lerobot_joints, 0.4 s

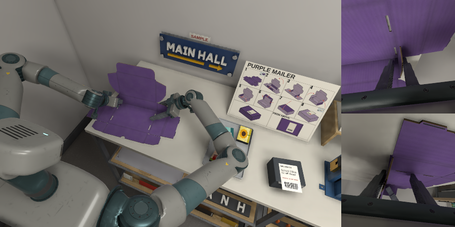R joints 65 36 -68 88 112 -66 -58, 627 -41 18, -13 77 -62, -99 -15 2, 69. L joints 99 39 -115 129 42 -76 104, 626 176 33, 64 2 -76, -4 100 -1, 24. Torso joints 646. Base. Camera -5 -351 924, 58 20 -79, 33 -94 1
{"right_j1.pos": 65.0, "right_j2.pos": 35.8, "right_j3.pos": -67.6, "right_j4.pos": 88.0, "right_j5.pos": 112.2, "right_j6.pos": -65.8, "right_j7.pos": -58.2, "right_grip.pos": 54, "left_j1.pos": 99.5, "left_j2.pos": 39.1, "left_j3.pos": -114.7, "left_j4.pos": 128.7, "left_j5.pos": 42.2, "left_j6.pos": -76.1, "left_j7.pos": 104.0, "left_grip.pos": 19, "t1.pos": 645.8, "forward.pos": 0.0, "left.pos": 0.0, "turn_left.pos": 0.0}

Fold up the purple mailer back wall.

{"right_j1.pos": 64.1, "right_j2.pos": 35.9, "right_j3.pos": -68.5, "right_j4.pos": 89.2, "right_j5.pos": 110.1, "right_j6.pos": -64.6, "right_j7.pos": -58.5, "right_grip.pos": 52, "left_j1.pos": 100.5, "left_j2.pos": 35.5, "left_j3.pos": -113.3, "left_j4.pos": 129.4, "left_j5.pos": 46.8, "left_j6.pos": -78.5, "left_j7.pos": 105.9, "left_grip.pos": 50, "t1.pos": 646.2, "forward.pos": -0.1, "left.pos": 0.0, "turn_left.pos": 0.0}
